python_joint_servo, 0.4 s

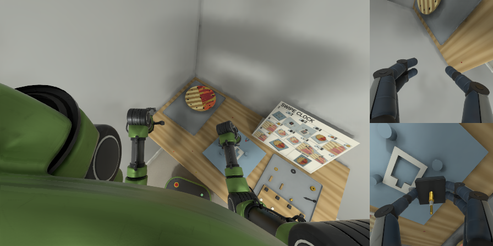R joints -22 2 88 -38 -98 -80, 459 -135 931, 0 2 -100, -18 98 2, 51, tips 0 -34 145, 12 33 146, -12 33 146. L joints 18 -22 137 0 -107 0, 404 330 1112, 70 24 -67, -64 -21 -74, 55, tips 0 37 145, 12 -35 147, -12 -35 147. Torso joints 823. Base. Camera 93 23 1809, 43 16 -89, 34 -94 0
right.servo_j([-0.391, 0.037, 1.542, -0.668, -1.704, -1.403])
right.gripper.move(0.051)
right.move_thumb(0.000, -0.034, 0.145)
right.move_index(0.012, 0.033, 0.146)
right.move_middle(-0.012, 0.033, 0.146)
left.servo_j([0.321, -0.379, 2.394, -0.003, -1.875, 0.004])
left.gripper.move(0.055)
left.move_thumb(0.000, 0.037, 0.145)
left.move_index(0.012, -0.035, 0.147)
left.move_middle(-0.012, -0.035, 0.147)
torso.move(0.823)
base.move(0.000, 0.000, 0.000)

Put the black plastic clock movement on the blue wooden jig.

right.servo_j([-0.234, -0.184, 1.755, -0.585, -1.161, -2.109])
right.gripper.move(0.036)
right.move_thumb(0.000, -0.018, 0.141)
right.move_index(0.012, 0.020, 0.144)
right.move_middle(-0.012, 0.020, 0.144)
left.servo_j([0.321, -0.377, 2.392, -0.004, -1.876, 0.005])
left.gripper.move(0.056)
left.move_index(0.012, -0.036, 0.147)
left.move_middle(-0.012, -0.036, 0.147)
